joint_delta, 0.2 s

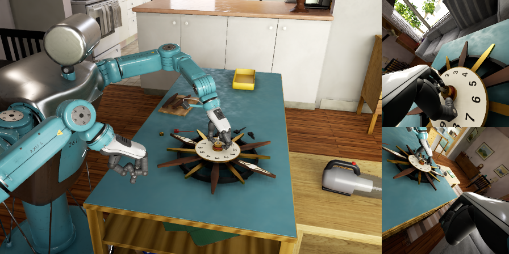R joints 102 76 -49 134 88 -82 32, 499 -264 162, 0 0 -100, 91 42 0, 0, tips 21 44 80, 17 48 125, 6 43 74. L joints 125 39 -104 96 83 -48 24, 668 121 54, 0 1 -100, -79 61 1, 20, tips 17 -22 107, 17 -71 108, 6 -43 74. Torso joints 50. Base. Camera 772 -872 655, -18 87 -47, 98 21 1

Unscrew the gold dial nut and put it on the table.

R499499499500499500500500t501501501i500500500m500501501 L435491584403683463120501t500501500i500500500m500500500 B500500500
